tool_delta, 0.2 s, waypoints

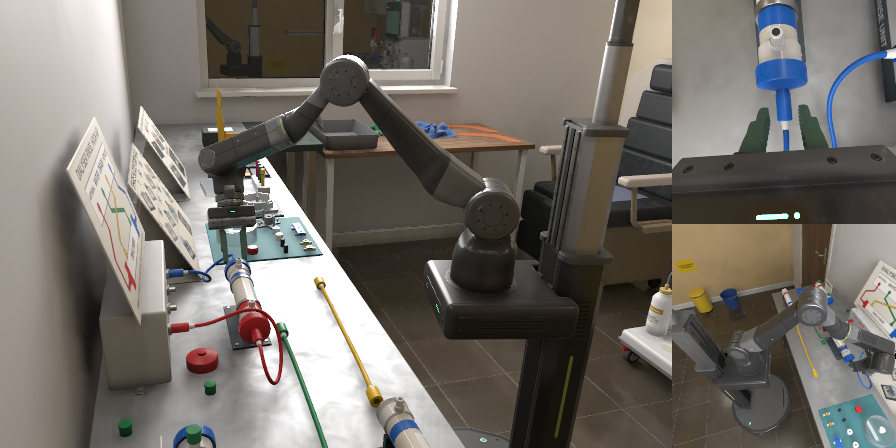R -227 578 1276, 13 87 -48, -96 0 -27, 32. Base. Camera 663, 1 36 93, 100 -3 0

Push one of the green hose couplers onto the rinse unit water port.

R503498475500500501505 B500500500
